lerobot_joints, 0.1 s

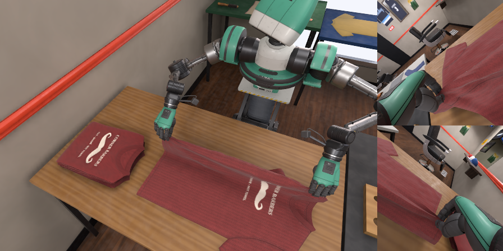R joints 46 54 -24 108 47 -79 29, 574 -297 935, 6 1 -100, 100 0 6, 1, tips 15 42 122, 16 60 126, 4 57 125, -13 52 122, -28 53 109. L joints 85 72 -74 110 60 -63 43, 566 301 938, 5 0 -100, -100 -1 -5, 0, tips 14 -43 122, 16 -59 125, 4 -57 124, -13 -54 122, -28 -56 109. Torso joints 213. Base. Camera 1127 102 1746, -59 -32 -74, -45 89 -3
{"right_j1.pos": 45.6, "right_j2.pos": 54.1, "right_j3.pos": -23.9, "right_j4.pos": 108.3, "right_j5.pos": 46.6, "right_j6.pos": -78.8, "right_j7.pos": 29.3, "right_grip.pos": 1, "right_thumb_x.pos": 14.7, "right_thumb_y.pos": 42.5, "right_thumb_z.pos": 122.3, "right_index_x.pos": 16.0, "right_index_y.pos": 59.5, "right_index_z.pos": 125.6, "right_middle_x.pos": 3.5, "right_middle_y.pos": 56.8, "right_middle_z.pos": 125.0, "right_ring_x.pos": -12.7, "right_ring_y.pos": 52.3, "right_ring_z.pos": 121.8, "right_little_x.pos": -28.0, "right_little_y.pos": 53.1, "right_little_z.pos": 109.2, "left_j1.pos": 85.3, "left_j2.pos": 71.7, "left_j3.pos": -74.3, "left_j4.pos": 109.7, "left_j5.pos": 60.3, "left_j6.pos": -62.9, "left_j7.pos": 43.4, "left_grip.pos": 0, "left_thumb_x.pos": 14.4, "left_thumb_y.pos": -43.1, "left_thumb_z.pos": 121.8, "left_index_x.pos": 16.4, "left_index_y.pos": -58.9, "left_index_z.pos": 124.7, "left_middle_x.pos": 4.1, "left_middle_y.pos": -57.2, "left_middle_z.pos": 124.1, "left_ring_x.pos": -12.7, "left_ring_y.pos": -54.1, "left_ring_z.pos": 122.1, "left_little_x.pos": -27.9, "left_little_y.pos": -55.7, "left_little_z.pos": 109.1, "t1.pos": 213.5, "forward.pos": 0.0, "left.pos": 0.0, "turn_left.pos": 0.0}

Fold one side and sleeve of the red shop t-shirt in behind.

{"right_j1.pos": 46.8, "right_j2.pos": 53.3, "right_j3.pos": -23.6, "right_j4.pos": 107.7, "right_j5.pos": 45.2, "right_j6.pos": -77.2, "right_j7.pos": 29.0, "right_grip.pos": 0, "right_thumb_x.pos": 19.3, "right_thumb_y.pos": 71.6, "right_thumb_z.pos": 106.6, "right_index_x.pos": 19.3, "right_index_y.pos": 37.3, "right_index_z.pos": 116.5, "right_middle_x.pos": 4.3, "right_middle_y.pos": 47.9, "right_middle_z.pos": 121.2, "right_ring_x.pos": -12.6, "right_ring_y.pos": 51.7, "right_ring_z.pos": 121.7, "right_little_x.pos": -27.9, "right_little_y.pos": 53.6, "right_little_z.pos": 109.2, "left_j1.pos": 86.4, "left_j2.pos": 71.6, "left_j3.pos": -74.5, "left_j4.pos": 109.6, "left_j5.pos": 58.0, "left_j6.pos": -60.8, "left_j7.pos": 44.4, "left_grip.pos": 0, "left_thumb_x.pos": 19.1, "left_thumb_y.pos": -70.6, "left_thumb_z.pos": 106.9, "left_index_x.pos": 19.4, "left_index_y.pos": -39.3, "left_index_z.pos": 116.8, "left_middle_x.pos": 4.6, "left_middle_y.pos": -49.9, "left_middle_z.pos": 120.9, "left_ring_x.pos": -12.4, "left_ring_y.pos": -54.3, "left_ring_z.pos": 121.3, "left_little_x.pos": -27.8, "left_little_y.pos": -55.6, "left_little_z.pos": 109.1, "t1.pos": 213.3, "forward.pos": 0.0, "left.pos": -0.1, "turn_left.pos": 0.0}
